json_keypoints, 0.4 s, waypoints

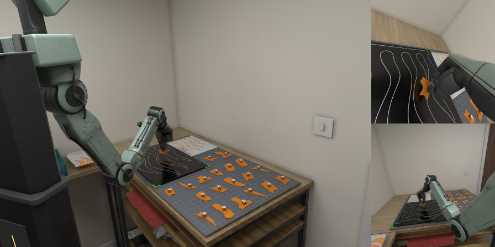R 666 -21 81, 1 0 -100, 98 19 1, 2, tips 20 41 149, 22 70 150, 8 53 81, -13 49 73. Base. Camera -531 -688 628, 88 38 -29, 38 -92 -7
{"arm": {"points": [663.8, -21.2, 200.9, 654.9, -23.2, 80.8, 676.1, -19.1, 81.1], "thumb": [19.6, 41.1, 148.6], "index": [21.7, 70.4, 150.2], "middle": [8.2, 53.2, 80.9], "ring": [-13.4, 49.3, 72.6]}, "base": [0.0, 0.0, 0.000]}

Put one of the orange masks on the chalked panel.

{"arm": {"points": [753.5, 45.0, 200.1, 748.3, 40.9, 79.9, 763.5, 53.8, 80.4], "thumb": [19.5, 45.8, 147.4], "index": [22.3, 65.8, 149.0], "middle": [8.2, 52.5, 81.5], "ring": [-13.4, 49.4, 72.5]}, "base": [0.1, 0.0, 0.000]}
